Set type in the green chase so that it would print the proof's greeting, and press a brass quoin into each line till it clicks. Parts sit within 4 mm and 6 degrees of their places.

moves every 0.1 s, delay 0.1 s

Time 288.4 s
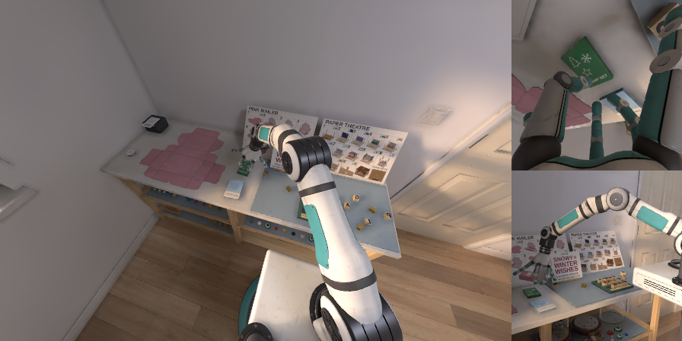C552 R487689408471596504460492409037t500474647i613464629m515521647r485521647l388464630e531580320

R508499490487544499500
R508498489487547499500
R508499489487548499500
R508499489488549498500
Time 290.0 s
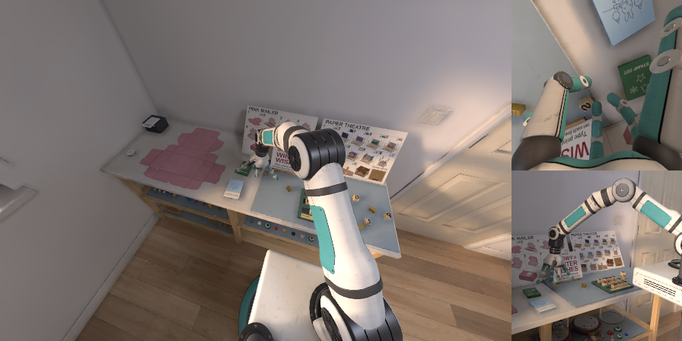C552 R502690397488599501521501598037t500474647i613464629m515521647r485521647l388464630e533570315

R514501505495550497500
R513500506495550497500
R513501506496550497500
R513501505497550498500
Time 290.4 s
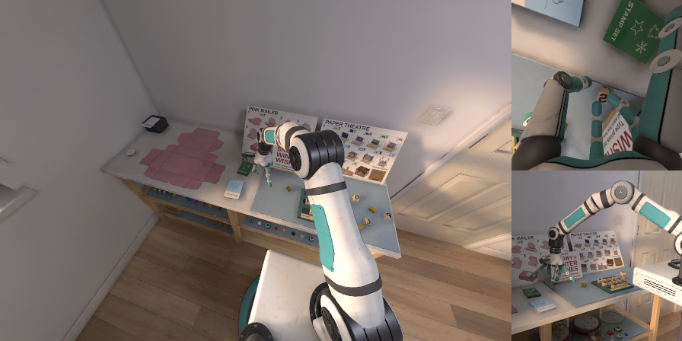C552 R508691400493600500582505557037t500474647i613464629m515521647r485521647l388464630e534572316

R513501506498550497500
R513501506498549497500
R512502505499546497500
R511504504499540498500
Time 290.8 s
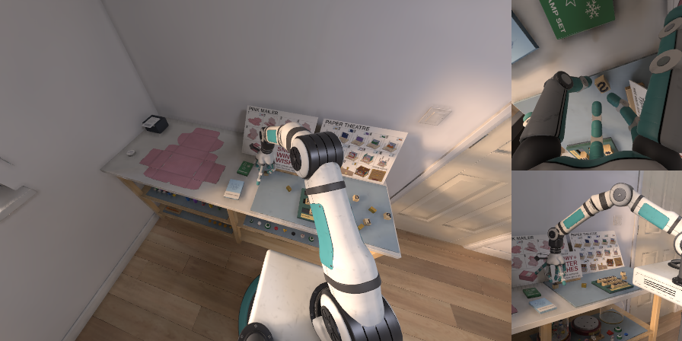C552 R513692403498600500599502488037t500474647i613464629m515521647r485521647l388464630e535575318

R507505502500528498500
R504504501500516499500
R502502499500507500500
R501500499
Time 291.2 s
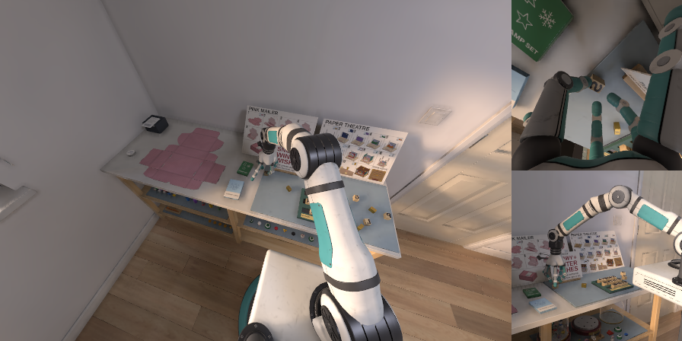C552 R516694404500600500588500453037t500474647i613464629m515521647r485521647l388464630e536577320

hold
hold
R499500497501492500500
R498502496501485500500
R499505496500488500500
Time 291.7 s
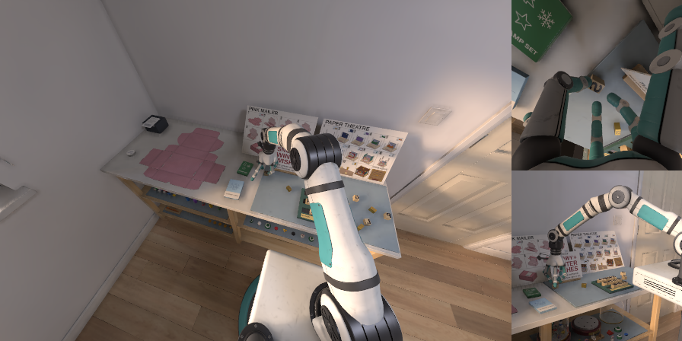C552 R516694404500600500590500457037t500474647i613464629m515521647r485521647l388464630e536577320

R500509498t500503500m499498500r501498500
R501510499t500506500m497495500r503496500
R501508499t500506500r503496500
R500504499t500506500m497495500r503496500
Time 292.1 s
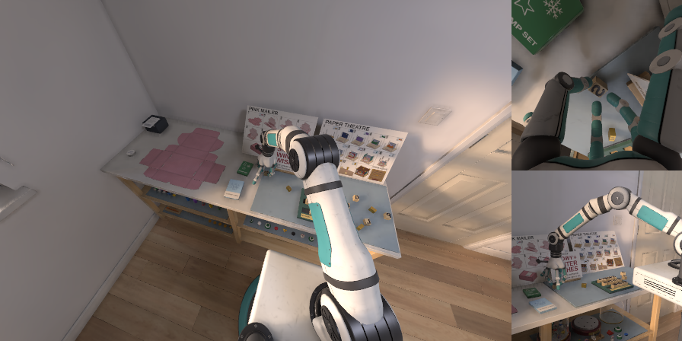C552 R515698404500600500594500466033t500476647i613464629m514520647r485520647l388464630e535579321

R500502499t500502499m499499499r503495499
Rt500503498m498497498r501499499
Rt500506497i498500502m496494497r502497498l501500500
Rt500507497i494502505m496493497r502498498l504501503
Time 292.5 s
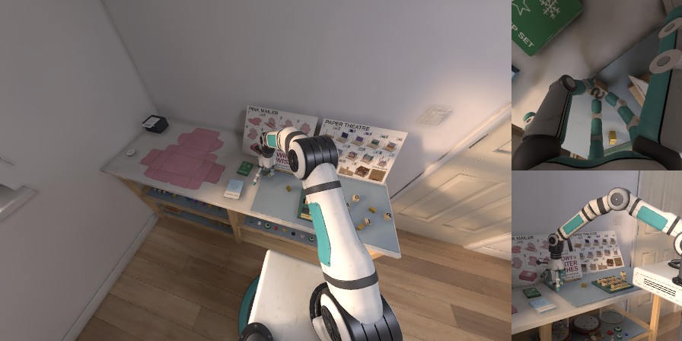C552 R515700404500600500594500466026t500480647i613464629m513519647r488516647l388464630e535580321

Rt500506498l505502505
R501498499t500505498i494502505m497494497r502499499l504501503
R501494499i494502505
R501488498i494502505r502500500
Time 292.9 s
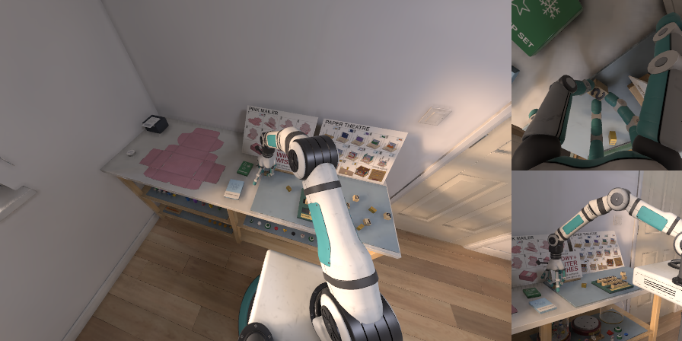C552 R515700404500600500594500466025t500480647i607465634m513518647r488516646l395466636e535580321

R502480496501496500500t500504498i495501503l503501502
R504475494501489500500i499500501
R509479488501477499500l504501502
R514486483501465499500i499500500l503501502
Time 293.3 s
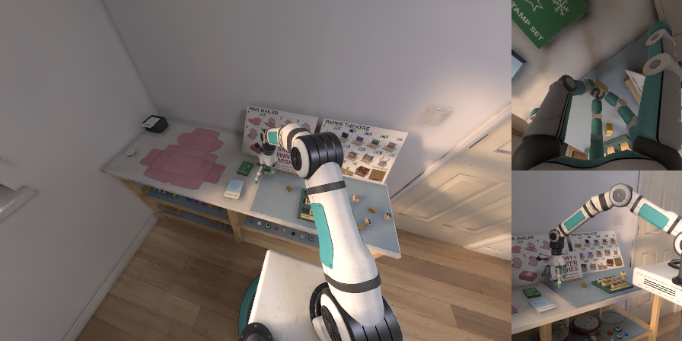C552 R516693402500600501596500473025t500480647i601467639m513518647r488516646l397467637e536574318

R517492479501457499500t500505498i501500499l503501502
R519495477501453499500m496493497r502499499l502501502
R519496475500451498500i498501501l503501502
R519496475500450498500t500505497i496501503l503501502
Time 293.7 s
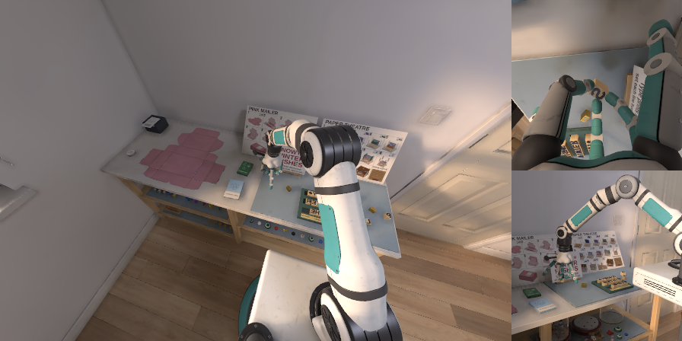C552 R523689395500600503595499532025t500480647i602467638m513518647r489516646l401468640e539565312

R519496476501450498500
R519496476501450498500i496501502l502501501
R519496475501450497500i499500501
R519496475500450497500
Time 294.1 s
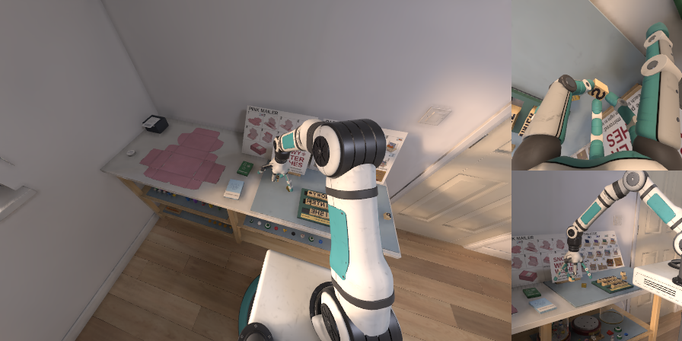C552 R531688385501600505548496588025t500481646i599468641m513518647r489516646l403469641e543557306

R519496476500451497500t500505498i499501500
R519497476500451496500i502500498
R519499476500450496500
R519500476500450496500i499500500r502500499
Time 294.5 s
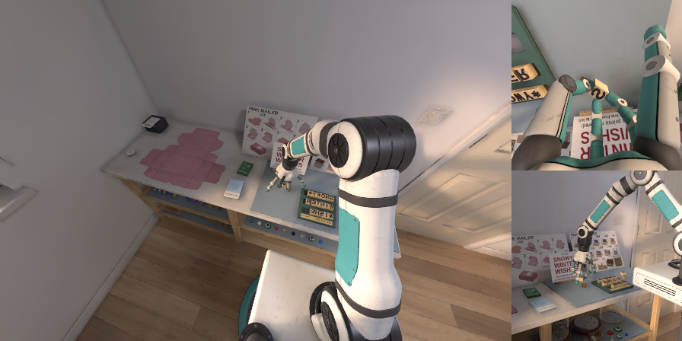C552 R539687375502600506477494597025t500480647i597469641m513518647r489516646l404469642e547551300

R520501476500451496500
R519501475500451495500
R519502475500450495500
R519502476500450495500
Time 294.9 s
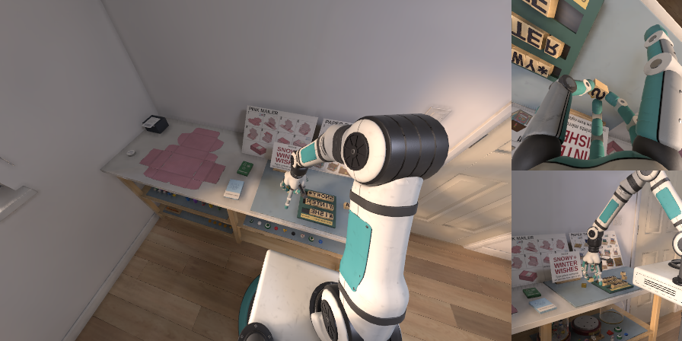C552 R547687365503600508417498556025t500481647i597468641m513518647r489516646l404469642e550547294

R519502476500451494500
R519502475500451494500
R518502476500451494500
R518502477500453494500
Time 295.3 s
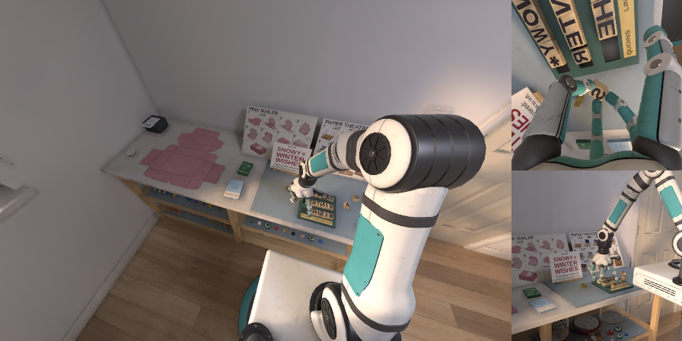C552 R555689355504599511401505486025t500481647i596469641m513518647r489516646l404469642e553543289

R517503479499456494500
R516504480499460494500
R512505486500471496500i499500501m495493496r501500500
R507505492500483498500
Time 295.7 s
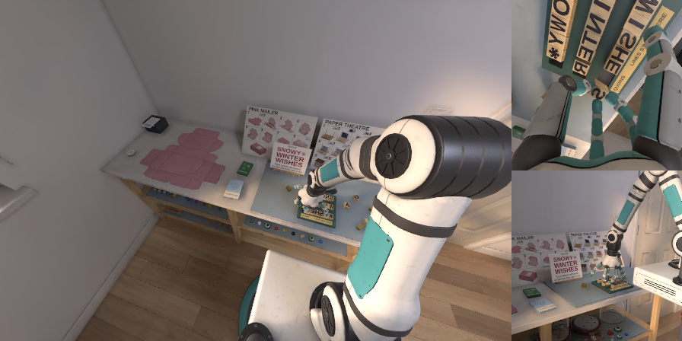C552 R562690346504599512431512429025t500481647i596469641m513518647r489516646l404469642e556541285

R503503496500493499500
R501500498500498499500
hold
hold
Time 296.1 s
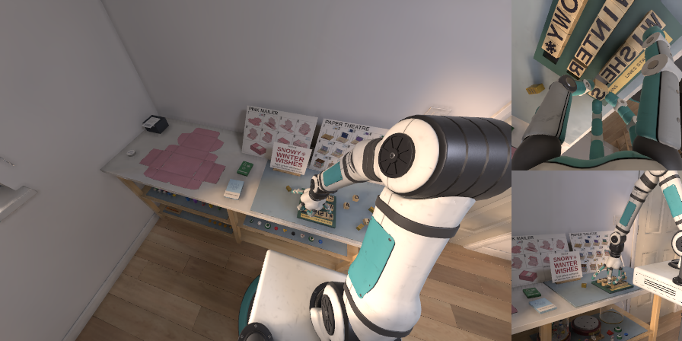C552 R563692344505599513444513419025t500481647i596469642m513518647r489517646l404469642e557541285

R500504499500500499500
R500509499499499498500
R500510499
R501507499
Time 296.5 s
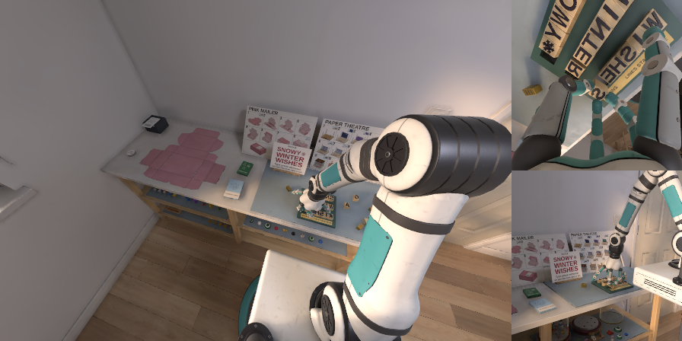C552 R563694344506599512444514418025t500481647i596469642m513518647r489517646l404469642e556542287

R501504498
R501502498500500499500
R500501497
R500501497499500499500
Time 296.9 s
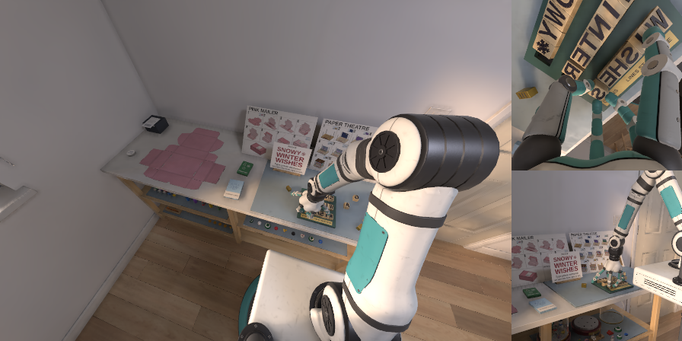C552 R563696344507599512445514418025t500481647i596469642m513518647r489517646l404469642e556544290

R501502499493500500500
R502502501487500500500t500504499m496495497r501500500
R502503501489500500500t500501499m499498499r501500500
R503504500494500500500t500500499m501500500r500501500
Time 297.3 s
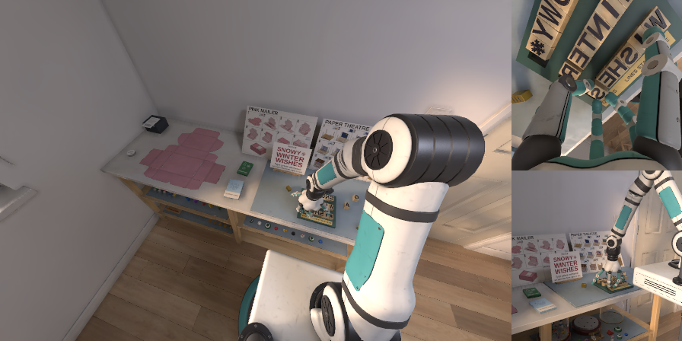C552 R564697344508600502445506417026t500480647i596469642m513518647r489517646l404469642e556546293

R504502498t500500499m501501500
Rt500499500m501501500r499501500
Rm501501500r499501500
Rt500497500m502503500r498503500
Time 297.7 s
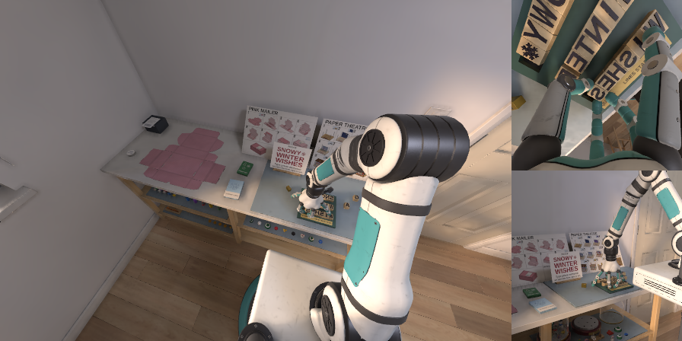C552 R565699344508600497445502417028t500478647i596469642m514519647r488517646l404469642e557547295

Rt500496500m502503500r497504500
Rt500496499r498503500
Ri505499497l495498497
Rt500499500i511497493l489496493
